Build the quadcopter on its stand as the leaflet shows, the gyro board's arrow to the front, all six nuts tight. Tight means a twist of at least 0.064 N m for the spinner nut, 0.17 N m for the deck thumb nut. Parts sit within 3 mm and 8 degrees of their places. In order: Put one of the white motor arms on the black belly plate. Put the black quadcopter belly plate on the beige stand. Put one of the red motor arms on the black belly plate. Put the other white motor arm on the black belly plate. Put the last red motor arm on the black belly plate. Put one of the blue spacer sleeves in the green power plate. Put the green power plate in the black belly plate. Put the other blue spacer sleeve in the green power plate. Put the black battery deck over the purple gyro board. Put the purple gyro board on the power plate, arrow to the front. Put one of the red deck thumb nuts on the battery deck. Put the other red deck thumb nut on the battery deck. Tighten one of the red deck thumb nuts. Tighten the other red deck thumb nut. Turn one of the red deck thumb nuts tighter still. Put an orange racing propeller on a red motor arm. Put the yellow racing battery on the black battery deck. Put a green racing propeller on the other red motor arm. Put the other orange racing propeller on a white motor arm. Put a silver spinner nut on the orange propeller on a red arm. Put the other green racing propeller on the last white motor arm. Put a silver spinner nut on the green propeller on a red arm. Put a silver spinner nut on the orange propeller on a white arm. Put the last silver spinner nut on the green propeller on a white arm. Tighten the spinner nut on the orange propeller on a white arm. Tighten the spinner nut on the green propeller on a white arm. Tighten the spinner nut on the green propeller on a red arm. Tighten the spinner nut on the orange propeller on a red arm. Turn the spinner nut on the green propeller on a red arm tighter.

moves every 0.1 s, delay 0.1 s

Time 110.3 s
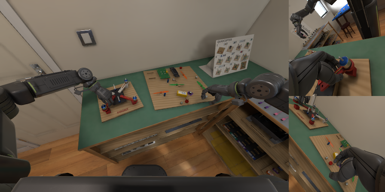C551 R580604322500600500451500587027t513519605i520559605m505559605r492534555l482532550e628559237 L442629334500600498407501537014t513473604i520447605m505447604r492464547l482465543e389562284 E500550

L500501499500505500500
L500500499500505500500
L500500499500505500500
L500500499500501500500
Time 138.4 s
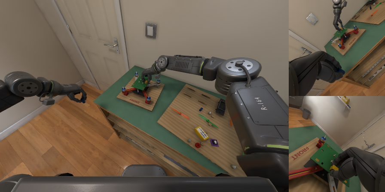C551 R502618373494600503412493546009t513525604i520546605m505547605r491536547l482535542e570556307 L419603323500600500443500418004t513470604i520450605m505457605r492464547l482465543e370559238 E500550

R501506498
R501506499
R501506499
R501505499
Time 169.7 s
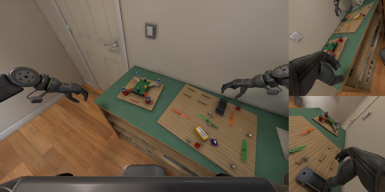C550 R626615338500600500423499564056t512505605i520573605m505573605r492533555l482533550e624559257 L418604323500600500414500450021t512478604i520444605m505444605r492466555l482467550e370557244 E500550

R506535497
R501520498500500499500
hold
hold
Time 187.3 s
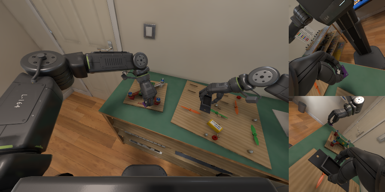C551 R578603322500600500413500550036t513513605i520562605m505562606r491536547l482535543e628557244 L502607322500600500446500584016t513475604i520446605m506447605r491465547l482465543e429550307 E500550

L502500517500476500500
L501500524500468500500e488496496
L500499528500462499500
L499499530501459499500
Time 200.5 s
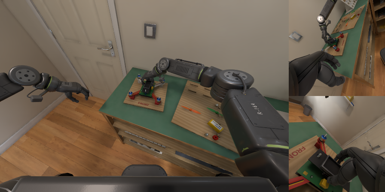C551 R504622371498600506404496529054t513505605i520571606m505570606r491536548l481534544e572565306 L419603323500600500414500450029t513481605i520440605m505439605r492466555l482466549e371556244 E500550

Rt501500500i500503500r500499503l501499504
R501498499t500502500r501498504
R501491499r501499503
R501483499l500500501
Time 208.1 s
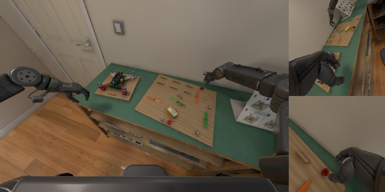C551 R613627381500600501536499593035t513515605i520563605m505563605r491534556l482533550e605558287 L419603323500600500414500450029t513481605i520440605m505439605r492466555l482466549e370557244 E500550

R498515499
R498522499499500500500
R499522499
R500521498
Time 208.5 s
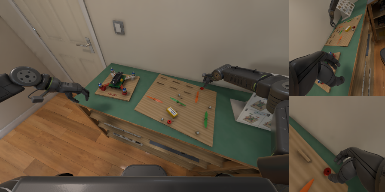C551 R612633381500600500536500593035t513515605i520563605m505563605r491534556l482533550e603561289 L419603323500600500414500450029t513481605i520440605m505439605r492466555l482466549e370557244 E500550

R500518498
R499516498
R500514499
R500509499
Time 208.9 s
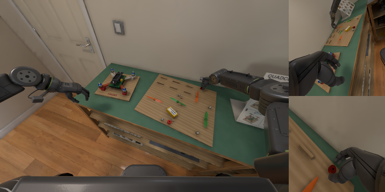C551 R612639381500600499536500593035t513515605i520563605m505563605r491534556l482533550e602565290 L419603323500600500414500450029t513481605i520440605m505439605r492466555l482466549e370557244 E500550

hold
hold
Rt500504500i500497500m500497500
Rt500509500i500491500m500492500
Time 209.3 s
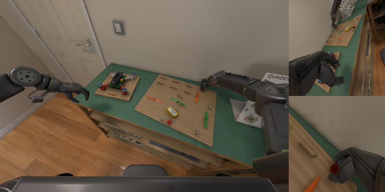C551 R612641381500600500536500593035t513515605i520563605m505563605r491534556l482533550e601566290 L419603323500600500414500450029t513481605i520440605m505439605r492466555l482466549e370557244 E500550

Rt500505500i500495500m500496500
Rt500507498i500497499m500497499r500500499l501500499
Rt500502500i500497500m500498500r500499500l501500500
Rt500504500i500495500m500496500
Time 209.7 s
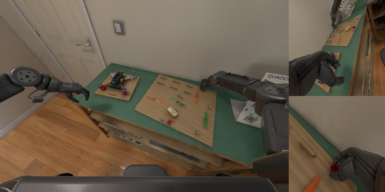C551 R612641381500600500536500593022t513523604i520557605m505558605r491534555l482533550e601566290 L419603323500600500414500450029t513481605i520440605m505439605r492466555l482466549e370557244 E500550

Rt500497500i500496500
Rt500502500i499500500m500500499
Rt500507498i499499499m500499499r500501499l500500499
Rt501513497i499497499m500498499r500500497l500500498
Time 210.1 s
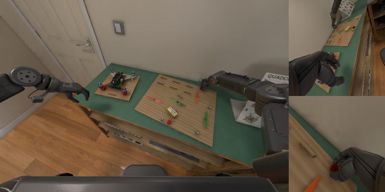C551 R612641381500600500536500593021t513522605i520555605m505556605r491533556l482533550e601566290 L419603323500600500414500450029t513481605i520440605m505439605r492466555l482466549e370557244 E500550

Rt501512497i500495499m500496499
Ri499494498m500494498l501500498
R500498499i499493498r500500498l501501498e497497502 L502499499t500503500i500497500m500497500
R500492499r500500498 L509500498500503500500
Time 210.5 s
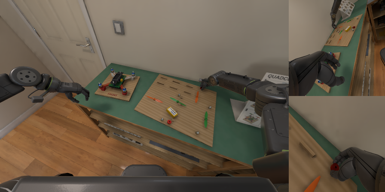C551 R612641381500600500536500593018t513525604i520555605m505556605r492533553l483533547e601566290 L419603323500600500414500450030t513482605i520440605m505439605r492466555l482466549e370556244 E500550

R500485499t501511497r500500498l500500498 L520500497500507500500
R500477498 L536501495500512500500
R500471498r500500498l500500498 L550501493500516500500
R500460498 L559501492500519500500
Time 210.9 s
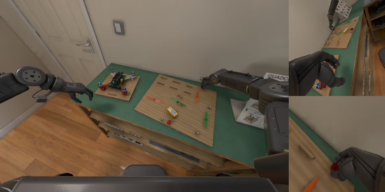C551 R612635381500600500536500593018t513525604i520555605m505556605r492533551l482533545e603561289 L427604322500600500409500458034t512484604i520437605m505437605r492466555l482466549e372555250 E500550

R499450498 L563501492500520500500e514486542
R497442493500497500500r500501498l500501499e513470487 L564502491500521499500e519485546
R492441485500494500500 L564502491500521499500
R485450471500489500500 L565501491500521499500
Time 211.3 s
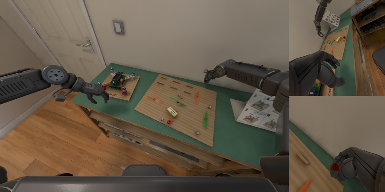C551 R611616379500600500534500594018t513525604i520555605m505556605r492534548l482534544e608551284 L452605319500600499401500484035t512484604i520437605m505437605r492466555l482466549e377550265 E500550

R478464459499483501500 L565501491501521499500
R474478451499479501500 L565501492501521499500
R472489448499478501500 L565502491500521499500e544494551
R471494447499477501500 L565502492500521499500e549494549
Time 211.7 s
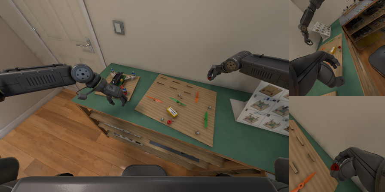C551 R604607367501600500516500599018t513525604i520555605m505556605r492534548l482534544e618548269 L471605317500600500400500507035t512484604i520437605m505437605r492466555l482466549e390548284 E500550

R470496447499477501500 L565502492500520499500
R470496447499477501500 L565501492501520499500
R469496447499477501500 L565501492501521499500
R469497447499477500500 L564501492501521499500e563508534
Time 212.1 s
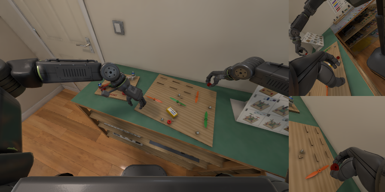C551 R593605346500600501486500599018t513525604i520555605m505556605r492534548l482534544e625552254 L497606314499600500406499534035t512484604i520437605m505437605r492466555l482466549e408547299 E500550

R470497447499477500500 L564502492500521499500e566508529
R471497448499478501500 L564502491501521499500e567508523
R472497451499479501500 L564504491501521499500e570514518
R477497460499482501500 L560512492501519499500e568517512
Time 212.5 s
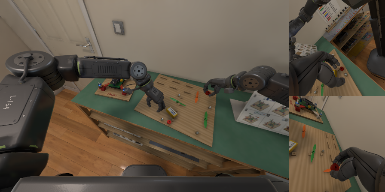C551 R584604331501600501463500593018t513525604i520555605m505556605r492534548l482534544e627557242 L516607312499600500416500554035t512484604i520437605m505437605r492466555l482466549e432551308 E500550

R482498470499487501500 L555522493500517499500
R489499482499492501500 L540537495500513499500
L526546497501509499500
R497499497 L511544498
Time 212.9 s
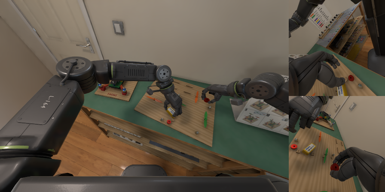C551 R578604322500600500450500587018t513525604i520555605m505556605r492534548l482534544e627559237 L535618310499600499429500571035t512484604i520437605m505437605r492466555l482466549e450560309 E500550

L503534499e510519498
L499519499
L499508499
hold
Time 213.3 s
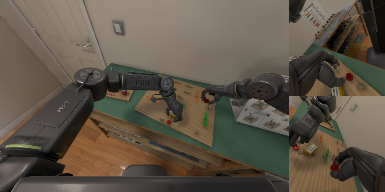C551 R578604321500600500450500586018t513525604i520555605m505556605r492534548l482534544e628559237 L536627310500600500430500572035t512484604i520437605m505437605r492466555l482466549e453565309 E500550

hold
hold
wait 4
L498500499
L497500499
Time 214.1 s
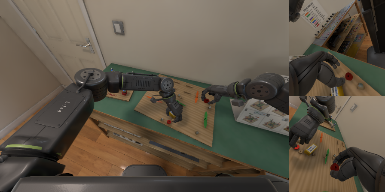C551 R578604321500600500450500586018t513525604i520555605m505556605r492534548l482534544e628559237 L536627310500600500430500571035t512484604i520437605m505437605r492466555l482466549e453565309 E500550

hold
hold
hold
L499507499
L499515499
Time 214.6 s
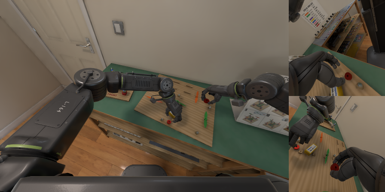C551 R578604321500600500450500586018t513525604i520555605m505556605r492534548l482534544e628559237 L536627310500600500430500571035t512484604i520437605m505437605r492466555l482466549e452566309 E500550

L498521498
L498522498
L498520498
L499518499500500500500
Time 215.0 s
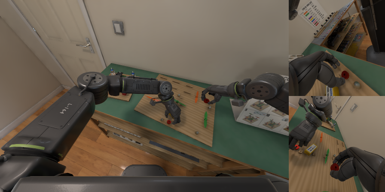C551 R578604321500600500450500586018t513525604i520555605m505556605r492534548l482534544e628559237 L535634310500600500430500571035t512484604i520437605m505437605r492466555l482466549e453571308 E500550

L499516499e505508498
L499515499
hold
L499504499
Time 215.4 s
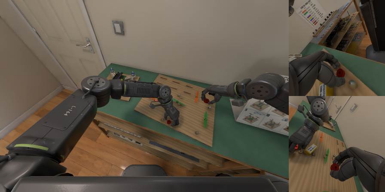C551 R578604321500600500450500586018t513525604i520555605m505556605r492534548l482534544e628559237 L535640310500600500430500571035t512484604i520437605m505437605r492466555l482466549e454573307 E500550

hold
Lt500496500i500503500m500503500l501501501
Lt500491500i500508500m500508500
Lt500494500i500507500m500507500
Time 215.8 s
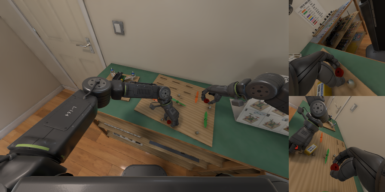C551 R578604321500600500450500586018t513525604i520555605m505556605r492534548l482534544e628559237 L535641310500600500430500571028t513481605i520440605m505440605r492466555l482467550e454573307 E500550

Lt500494499i499502500m500502500l500500499
Lt500499500i500502500m500501500l501500500
Lt500497500i500505500m500505500l500500501
Lt500497500i500505500m500505500l500500501
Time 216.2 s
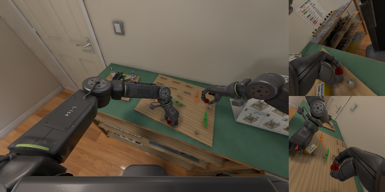C551 R578604321500600500450500586018t513525604i520555605m505556605r492534548l482534544e628559237 L535641310500600500430500571020t513477604i520445605m505444605r492466555l483467550e454573307 E500550

Lt500500499i500502500m500501500
Lt501494498m500501499l500500499
Lt501489497i499503499m500503498r500500498l500500498
Lt501487497i499505498m500505498l501500498
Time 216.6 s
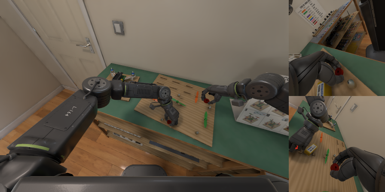C551 R578604321500600500450500586018t513525604i520555605m505556605r492534548l482534544e628559237 L535641310500600500430500571018t513476604i520446606m505444605r492466555l482467550e454573307 E500550

Lt501489497r500500498l501500498
L499498499i499506498m500506498r500500498l501500498
L499493499r500500498
L499485499r500500498l500500498
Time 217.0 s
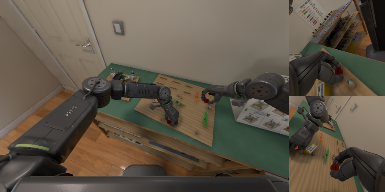C551 R578604321500600500450500586018t513525604i520555605m505556605r492534548l482534544e628559237 L535640310500600500430500571017t513475604i520446605m506444605r492466552l483467547e454573307 E500550

L499478499r500500498l500500498
L498472499
L499461499r500500498l500500498e495477503
L499450499e497470504
